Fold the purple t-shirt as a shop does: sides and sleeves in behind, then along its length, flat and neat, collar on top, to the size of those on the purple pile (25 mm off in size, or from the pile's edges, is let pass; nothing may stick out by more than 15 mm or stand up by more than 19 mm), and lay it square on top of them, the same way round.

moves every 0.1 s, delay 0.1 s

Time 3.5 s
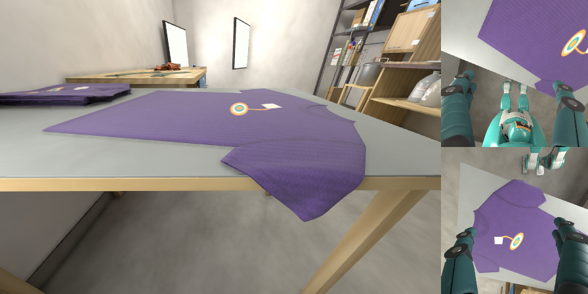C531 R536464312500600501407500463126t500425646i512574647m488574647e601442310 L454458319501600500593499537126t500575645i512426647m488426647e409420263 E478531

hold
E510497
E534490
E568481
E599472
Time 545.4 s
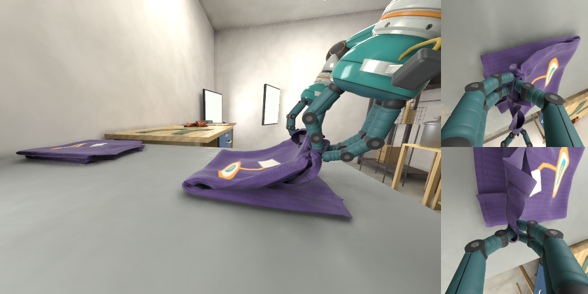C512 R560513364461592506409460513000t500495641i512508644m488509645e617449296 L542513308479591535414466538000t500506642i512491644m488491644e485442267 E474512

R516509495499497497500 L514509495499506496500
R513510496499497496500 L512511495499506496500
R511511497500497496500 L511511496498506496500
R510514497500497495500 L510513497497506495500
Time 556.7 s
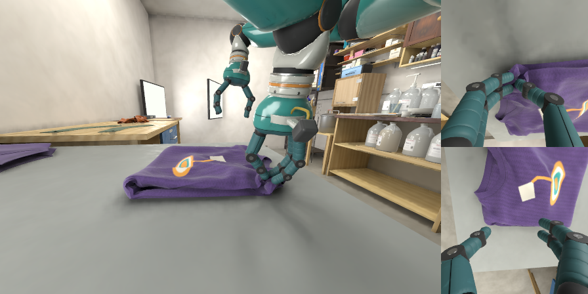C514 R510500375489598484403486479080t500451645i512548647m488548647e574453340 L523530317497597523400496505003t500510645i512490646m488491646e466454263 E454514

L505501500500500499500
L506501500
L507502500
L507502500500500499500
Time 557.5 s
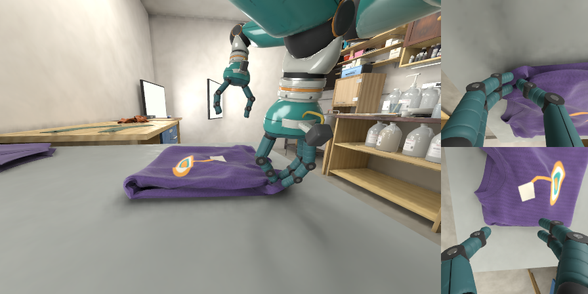C514 R510500375489598484403486479080t500451645i512548647m488548647e574453340 L529532317500597523400498505004t500511645i512490647m488490646e470456263 E454514

L507502500500500499500
L506502500
L506502500
L504501500
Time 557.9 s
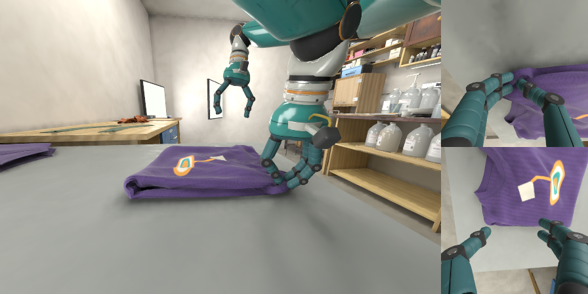C514 R510500375489598484403486479080t500451645i512548647m488548647e574453340 L531533317501597522400499505004t500511645i512490647m488490646e472457263 E454514

L502500500
hold
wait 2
L500498500
L500496500
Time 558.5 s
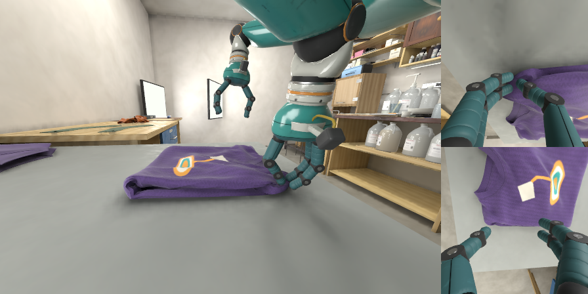C514 R510500375489598484403486479080t500451645i512548647m488548647e574453340 L532532317501597523400499505004t500511645i512490647m488490646e472457262 E454514

L500493500
L500490500
L499485500
L499482500t500504500i500496500m500496500
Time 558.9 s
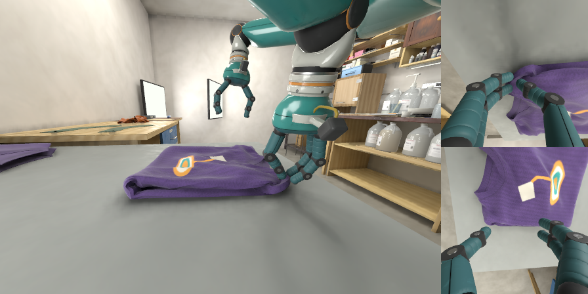C514 R510500375489598484403486479080t500451645i512548647m488548647e574453340 L532529317501597523400499505004t500511645i512490647m488490647e472456262 E454514

L497480501
L495479501500500501500t500504500i500496500m500496500
L492479501499499502500t500504500i500495500m500495500
L492482501t500504500
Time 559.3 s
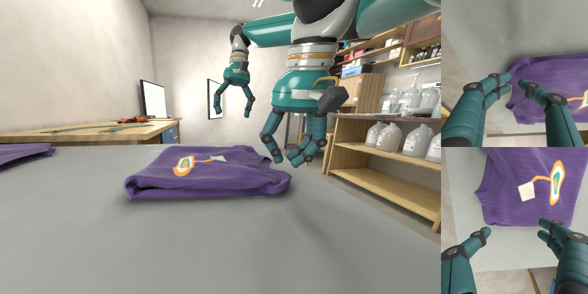C514 R510500375489598484403486479080t500451645i512548647m488548647e574453340 L530520317500597523400499505012t500515645i512486647m488486647e471451262 E454514

L490484502499499501500t500505500i500494500m500494500
L488484502498498501500i500496500m500496500
L486485501498498501500t500506500i500494500m500494500
L484485501498498501500t500504500i500496500m500496500
